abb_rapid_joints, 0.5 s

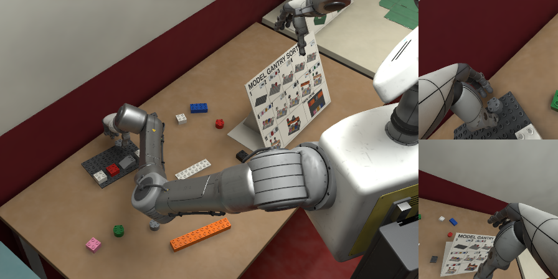R joints 92 50 -58 111 -110 97 -103, 560 -54 500, 0 0 -100, 100 0 0, 104, tips 9 -10 133, 25 112 135, 7 113 135, -11 113 131. L joints 31 33 -31 64 18 -51 46, 751 408 45, 1 1 -100, -96 -29 -1, 44, tips 14 -20 134, 26 -82 135, 6 -80 135, -11 -45 65. Torso joints 931. Base. Camera -386 624 1306, 61 -30 -74, -37 -93 7
T_ROB_R: MoveAbsJ [91.8,49.7,-57.7,110.5,-110.3,96.6,-103.4], vmax, fine, tool0;
T_ROB_R: g_MoveTo 103.7;
T_ROB_R: Set_thumb [8.8,-9.9,133.1];
T_ROB_R: Set_index [24.9,112.2,134.9];
T_ROB_R: Set_middle [6.5,112.7,135.3];
T_ROB_R: Set_ring [-11.4,113.1,131.4];
T_ROB_L: MoveAbsJ [31.4,32.8,-31.2,64.1,17.6,-51.3,45.9], vmax, fine, tool0;
T_ROB_L: g_MoveTo 44.4;
T_ROB_L: Set_thumb [13.6,-20.3,134.0];
T_ROB_L: Set_index [26.0,-81.6,135.4];
T_ROB_L: Set_middle [6.4,-80.1,135.1];
T_ROB_L: Set_ring [-10.7,-45.0,64.7];
Set_torso [931.0];
Set_base [0.0,0.0,0.0];

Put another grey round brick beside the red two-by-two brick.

T_ROB_L: MoveAbsJ [19.4,40.0,-28.8,92.9,19.0,-61.9,44.1], vmax, fine, tool0;
T_ROB_L: g_MoveTo 45.3;
T_ROB_L: Set_thumb [13.8,-19.3,134.0];
T_ROB_L: Set_index [25.9,-81.3,135.4];
T_ROB_L: Set_middle [6.3,-80.6,135.1];
T_ROB_L: Set_ring [-10.6,-43.2,71.6];
